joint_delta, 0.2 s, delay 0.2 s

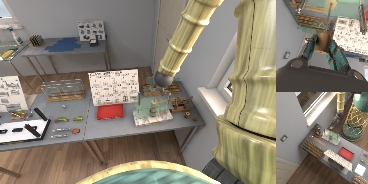R joints 148 15 -5 137 25 39 -19, 643 -377 373, 64 -29 -71, 42 91 0, 38. Torso joints 810. Base. Head -23 45. Camera 125 -32 893, 66 -27 -70, -38 -92 0

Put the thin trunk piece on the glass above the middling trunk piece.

R483505505496494514505462 B500500500 E501500
